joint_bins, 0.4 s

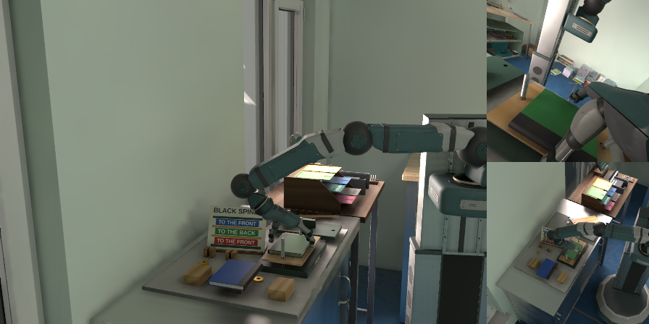R joints 85 80 40 104 -157, 78 -523 71, -25 14 -96, 24 97 8, 96, tips 15 -19 119, 21 110 122, 4 113 122. Torso joints 792. Base. Camera 1576 -431 667, -96 -15 -22, -15 99 -2

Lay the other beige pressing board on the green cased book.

128 107 141 139 128 255 128 128 128 128 128 128 128 128 128 128 128 128 128
